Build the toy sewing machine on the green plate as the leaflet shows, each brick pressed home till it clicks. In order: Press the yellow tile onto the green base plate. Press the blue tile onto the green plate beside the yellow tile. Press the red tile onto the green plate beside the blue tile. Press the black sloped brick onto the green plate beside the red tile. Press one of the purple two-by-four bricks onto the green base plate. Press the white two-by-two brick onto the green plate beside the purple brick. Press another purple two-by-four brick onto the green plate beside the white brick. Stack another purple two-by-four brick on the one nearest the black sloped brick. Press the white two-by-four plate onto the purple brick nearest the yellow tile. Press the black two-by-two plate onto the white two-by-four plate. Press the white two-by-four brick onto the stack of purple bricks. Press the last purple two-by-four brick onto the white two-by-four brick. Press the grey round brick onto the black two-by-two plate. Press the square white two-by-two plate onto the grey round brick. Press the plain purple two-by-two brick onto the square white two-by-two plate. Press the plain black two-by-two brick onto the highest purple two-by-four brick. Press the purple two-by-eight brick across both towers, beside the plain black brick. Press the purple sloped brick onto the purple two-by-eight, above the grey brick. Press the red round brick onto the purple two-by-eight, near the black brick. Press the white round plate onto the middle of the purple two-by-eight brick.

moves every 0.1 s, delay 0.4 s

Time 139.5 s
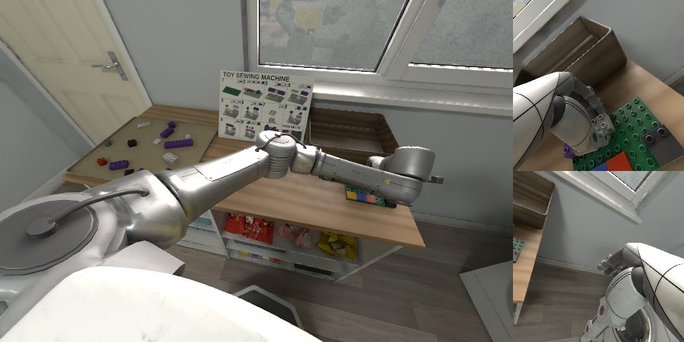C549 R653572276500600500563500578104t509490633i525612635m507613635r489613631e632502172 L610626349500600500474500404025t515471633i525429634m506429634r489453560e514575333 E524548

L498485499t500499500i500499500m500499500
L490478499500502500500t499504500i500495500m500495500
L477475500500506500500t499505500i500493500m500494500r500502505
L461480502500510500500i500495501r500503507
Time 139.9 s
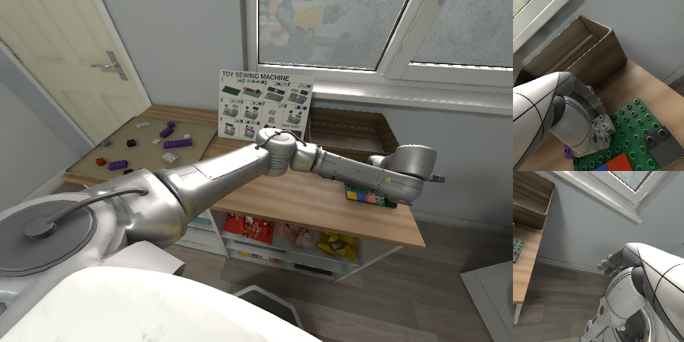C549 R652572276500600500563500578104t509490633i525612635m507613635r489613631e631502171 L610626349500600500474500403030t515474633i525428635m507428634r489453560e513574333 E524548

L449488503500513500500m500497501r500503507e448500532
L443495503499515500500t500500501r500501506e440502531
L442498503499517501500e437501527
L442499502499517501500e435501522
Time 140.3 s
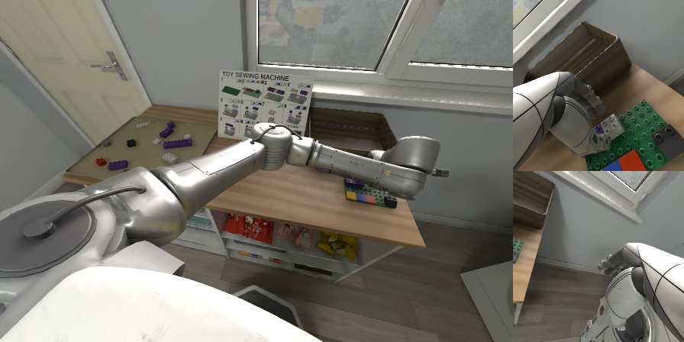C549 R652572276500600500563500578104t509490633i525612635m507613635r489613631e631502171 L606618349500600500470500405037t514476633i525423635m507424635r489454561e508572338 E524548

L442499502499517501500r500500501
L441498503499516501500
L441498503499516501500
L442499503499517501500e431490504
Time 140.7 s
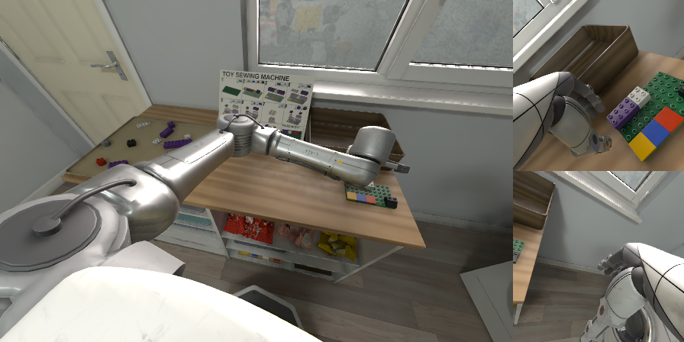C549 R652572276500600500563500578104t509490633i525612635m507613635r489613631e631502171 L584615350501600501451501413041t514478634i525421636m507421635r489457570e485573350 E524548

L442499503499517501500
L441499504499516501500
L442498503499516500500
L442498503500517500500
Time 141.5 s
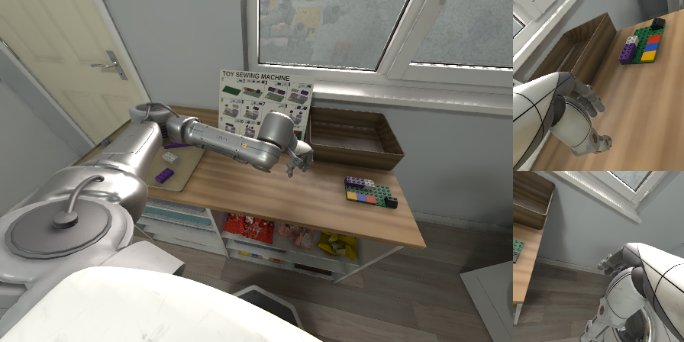C549 R653571276500600500563500578104t509490633i525612635m507613635r489613631e632502171 L537614352500600500416500445041t514478634i525421636m507421635r489457571e427567353 E524548

L442497505499516500500
L442497505499516501500
L442497506500517501500
L442497506500517501500
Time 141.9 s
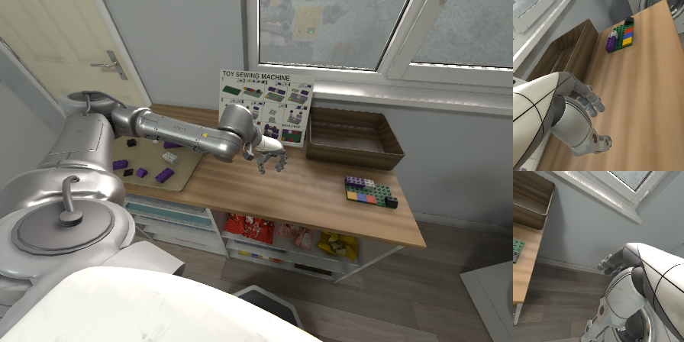C549 R653571276500600500563500578104t509490633i525612635m507613635r489613631e632502171 L514613354500600501405500467041t514478634i525421636m507421635r489457571e401554343 E524548

L442497506499516500500
L443497506499516500500
L443496507499516501500
L443496507499517501500
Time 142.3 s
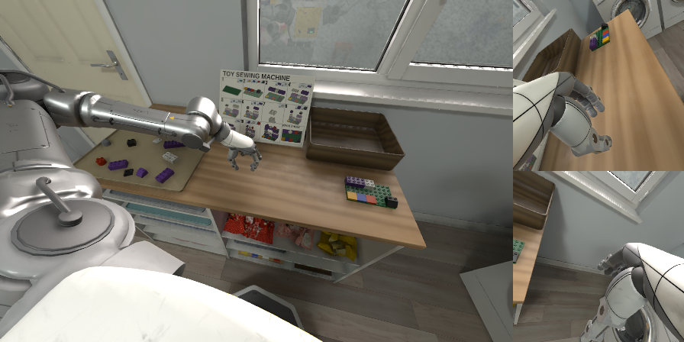C549 R653571276500600500563500578104t509490633i525612635m507613635r489613631e632502171 L490613356499600501400499491041t514478634i525421636m507421635r489457571e385538328 E524548

L443495506500517500500
L443496506500517500500
L443496507499517501500
L443496507499515501500
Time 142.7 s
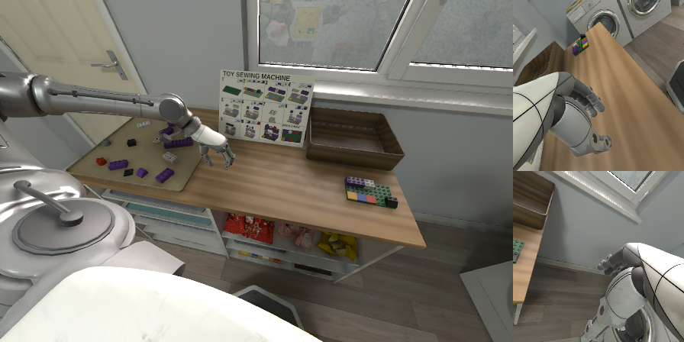C549 R653571276500600500563500578104t509490633i525612635m507613635r489613631e632502171 L466612359499600501401499514041t514478634i525421636m507421635r489457571e377529316 E524548

L444496507500513501500
L447497506500509501500
L452498505
L459500504
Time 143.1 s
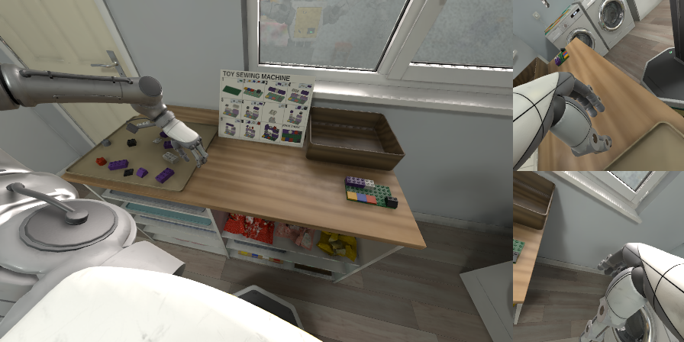C549 R653571276500600500563500578104t509490633i525612635m507613635r489613631e632502171 L443610362500600501407500538041t514478634i525421636m507421635r489457571e374526310 E524548

L467502503
L476503502
L485505501
L493504500500501501500
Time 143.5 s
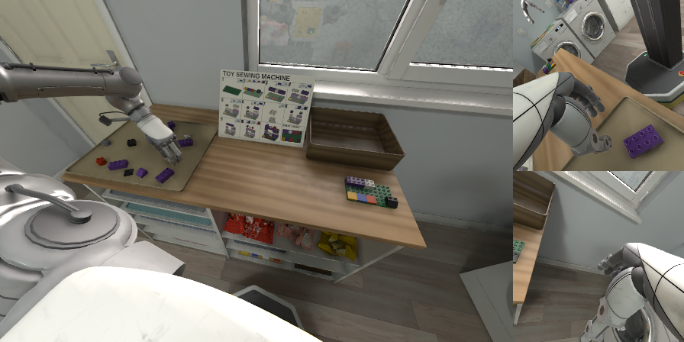C549 R653571276500600500563500578104t509490633i525612635m507613635r489613631e632502171 L421609364500600501413500549041t514478634i525421636m507421635r489457571e372524306 E524548

L498502500
hold
hold
hold
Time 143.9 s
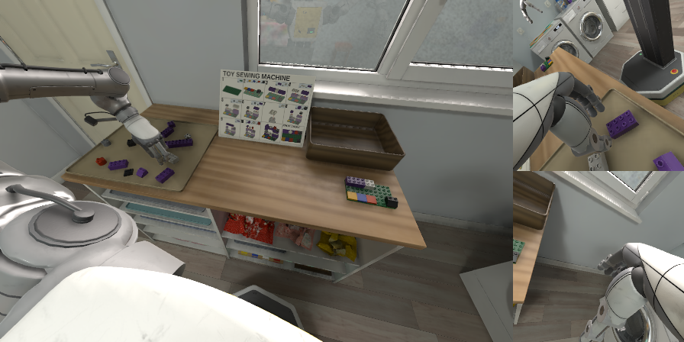C549 R653571276500600500563500578104t509490633i525612635m507613635r489613631e632502171 L411611365500600501413500549041t514478634i525421636m507421635r489457571e372524305 E524548

hold
hold
L501499499
hold
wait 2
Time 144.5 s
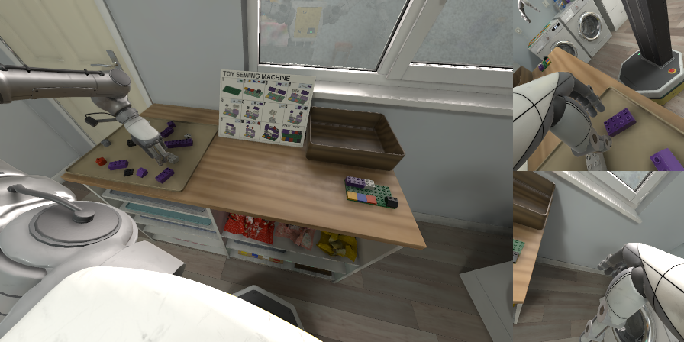C549 R653571276500600500563500578104t509490633i525612635m507613635r489613631e632502171 L410611366499600501413499550041t514478634i525421636m507421635r489457571e372524306 E524548

L501504495
L503510491
L504518488499499500500
L504523487499499499500
L503524490
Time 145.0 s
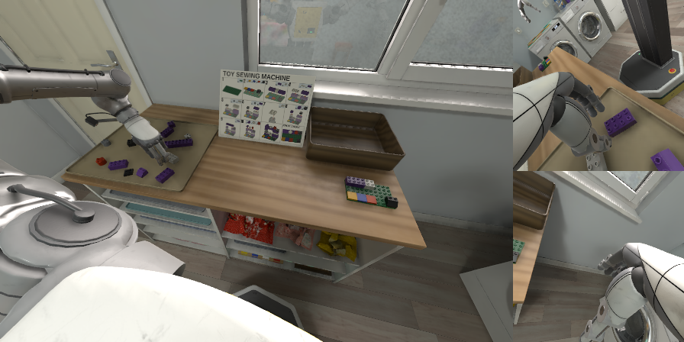C549 R653571276500600500563500578104t509490633i525612635m507613635r489613631e632502171 L411611366499600501413499550041t514478634i525421636m507421635r489457571e372524306 E524548

L501521494t500497500i501502500m500502500
L501516497t501494500i501505500m500505500
L500511498i500505500m500505500
L500505499t501495500i500506500m500505500
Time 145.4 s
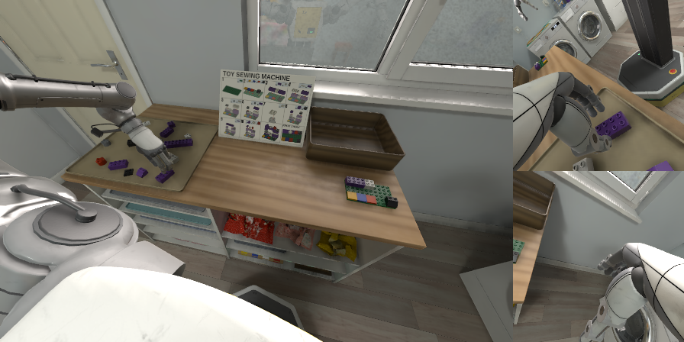C549 R653571276500600500563500578104t509490633i525612635m507613635r489613631e632502171 L412620361500600500413500549041t514478634i525421636m507421635r489457571e372525306 E524548

Lt501496500i500506500m500505500
Lt500500499i500501500m500505500
Lt501487497i499506498m500505498r500500499
L500500499t503473491i498511496m500510495r500500497
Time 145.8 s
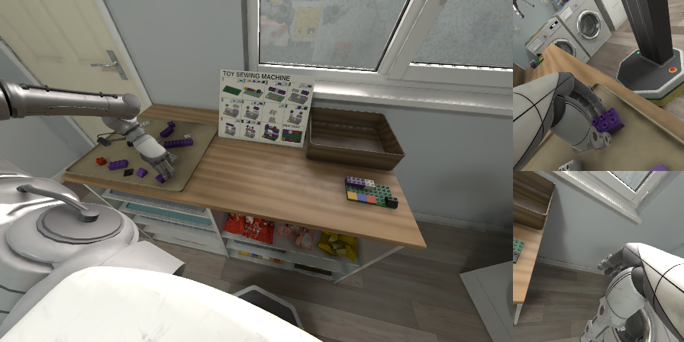C549 R653571276500600500563500578104t509490633i525612635m507613635r489613631e632502171 L412626360500600500413500549031t515473634i526426636m507425635r489457571e372528308 E524548

Lt504463486i498517494m499515493
Lt504466487r500500497
Lt504466487m499516494r500500497
L500497499t503466487i497517495r500500497
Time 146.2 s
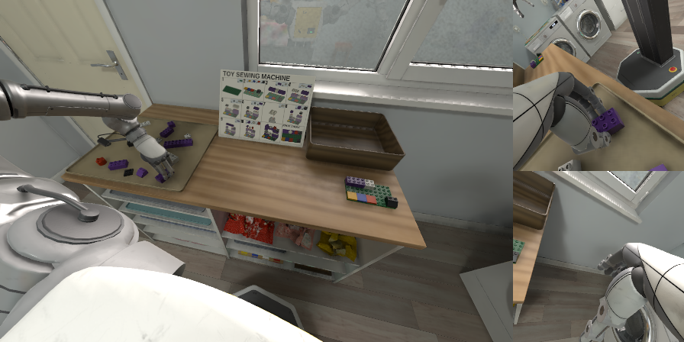C549 R653571276500600500563500578104t509490633i525612635m507613635r489613631e632502171 L412626360500600500413500549027t515472634i526428635m507428636r489457570e372528308 E524548

L500490499t503466487r500500497
L503482499500499500500t503466486m499516493r500499497
L519478497500495500500t503467487i498518494r500499497
L536480496500491500500t503467487r500499497
L548485496500488500500t503467487r500499498
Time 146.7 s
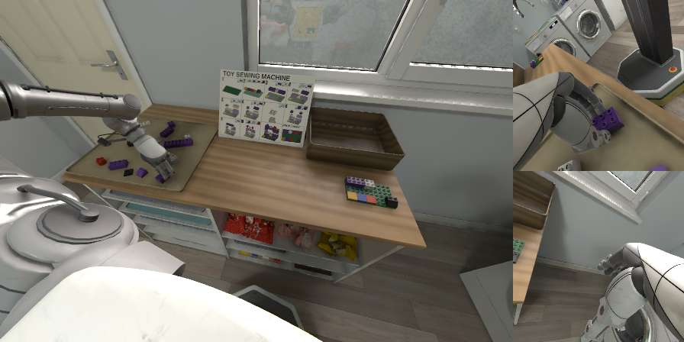C549 R653571276500600500563500578104t509490633i525612635m507613635r489613631e632502171 L412626360500600500413500549025t515470634i526428635m507428635r489456566e372528308 E524548

L554490496500486500500t503467487
L556494496500485500500t503467487r500498499
L557495497501484499500t503467487
L557495498501484499500t503467487e506504513
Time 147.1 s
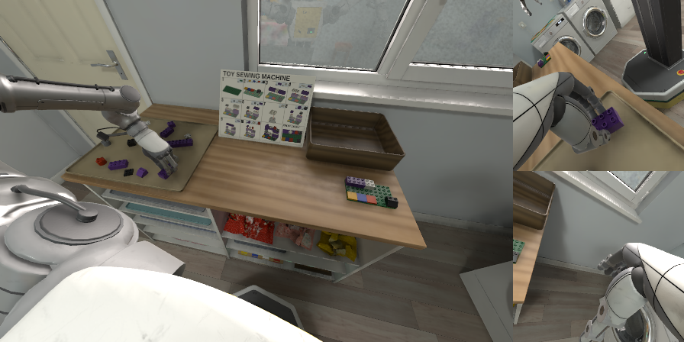C549 R653571276500600500563500578104t509490633i525612635m507613635r489613631e633502171 L420619360500600500410500543025t515470634i525428635m506428635r489455562e372524305 E524548

L556496498501485499500t503467487
L556496498501485499500t503467487
L557497497501484499500t503467487
L558496497501484499500t503467487
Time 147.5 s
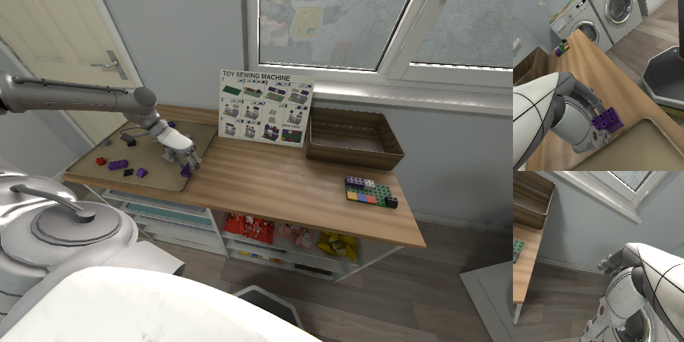C549 R653571276500600500563500578104t509490633i525612635m507613635r489613631e632502171 L443616358499600500403499523025t515470634i525428635m506428635r489453560e372525307 E524548

L557496497501485499500t502467487
L557496497501485498500t502467487
L557496498501484498500t502467487
L558496498501484499500t502467487
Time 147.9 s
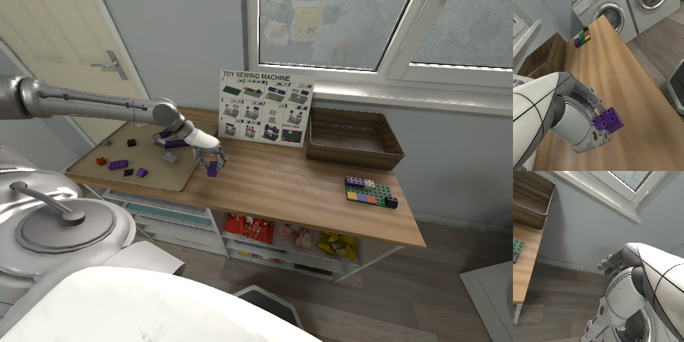C549 R653571276500600500563500578104t509490633i525612635m507613635r489613631e632502171 L466614358498600500400498501025t515470634i525428635m506428635r489453560e376529315 E524548

L557497498501484499500t502467487
L557497498501485499500t502467487
L557497498501485499500t502467487e550534535
L557497498501484499500t502467487e557530533
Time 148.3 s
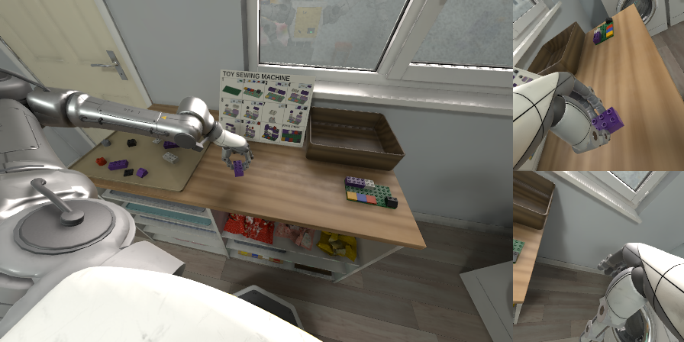C549 R653571276500600500563500578104t509490633i525612635m507613635r489613631e632502171 L490613357499600499402499479025t515470634i525428635m506428635r489453560e384539328 E524548

L557498497501484499500t502467487e563525530
L557499497501484500500t502467487e568523526
L557498497501485500500t502467487
L556498496501485500500t502467487
